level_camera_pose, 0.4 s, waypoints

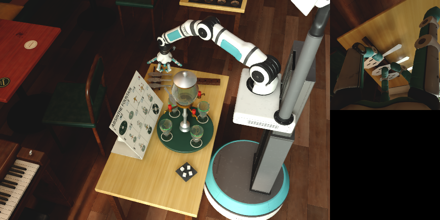R -78 1546 1592, -5 100 0, -8 0 -100, 28, tips 0 -22 133, 108 -35 133, 13 18 133, -13 17 133, -113 -37 129. Base. Camera 1609, -4 78 62, 100 5 0
R480886648495600500492500400028t500500500i500500500m500500500r500500500l500500500 B500500500

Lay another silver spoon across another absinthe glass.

R482890646495600500493500400028i504499496
